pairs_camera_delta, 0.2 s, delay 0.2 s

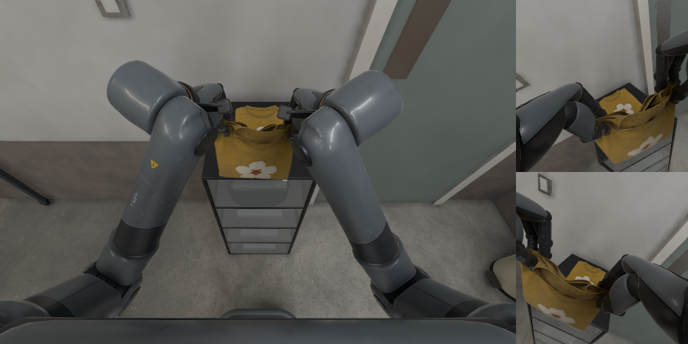R 68 -93 507, -26 43 87, 4 -89 45, 2, tips 11 33 123, 24 49 125, 6 53 127, -13 48 121. L -68 -102 508, 27 45 85, -3 89 -46, 2, tips 15 -33 124, 24 -50 125, 6 -52 127, -13 -48 121. Base. Head 0 55. Camera 1525, 0 -57 -82

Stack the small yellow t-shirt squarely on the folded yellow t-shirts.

R: position x=+0 y=+0 z=+0 grip=-2 thumb thumb_x=+11 thumb_y=+41 thumb_z=-20 index index_x=-2 index_y=-23 index_z=-12 middle middle_x=+0 middle_y=-17 middle_z=-10 ring ring_x=+0 ring_y=+0 ring_z=+0 | L: position x=+0 y=+0 z=+0 rotation rx=+0.0 ry=+0.1 rz=+0.0 grip=-2 thumb thumb_x=+7 thumb_y=-42 thumb_z=-22 index index_x=-2 index_y=+24 index_z=-12 middle middle_x=+0 middle_y=+16 middle_z=-9 ring ring_x=+0 ring_y=+0 ring_z=+0 | base forward=+91 left=-1 turn_left=-1.4 | head pan=+0.1 tilt=+0.0
